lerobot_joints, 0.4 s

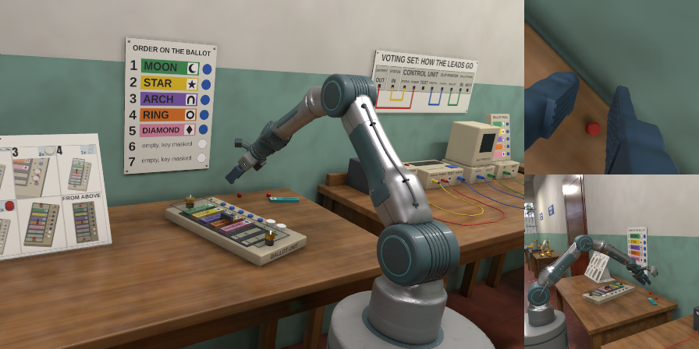R joints -3 41 82 37 16 111, 830 89 88, 67 20 -72, 54 -79 28, 30. Torso joints 37. Base. Camera -601 685 551, 86 -42 -28, -41 -91 10
{"j1.pos": -3.5, "j2.pos": 41.3, "j3.pos": 82.3, "j4.pos": 37.0, "j5.pos": 15.7, "j6.pos": 110.9, "grip.pos": 33, "t1.pos": 37.1, "forward.pos": 0.0, "left.pos": 0.0, "turn_left.pos": 0.0}

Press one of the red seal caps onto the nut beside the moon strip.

{"j1.pos": -1.1, "j2.pos": 46.0, "j3.pos": 79.1, "j4.pos": 42.5, "j5.pos": 17.0, "j6.pos": 110.2, "grip.pos": 33, "t1.pos": 37.1, "forward.pos": 0.0, "left.pos": 0.0, "turn_left.pos": 0.0}
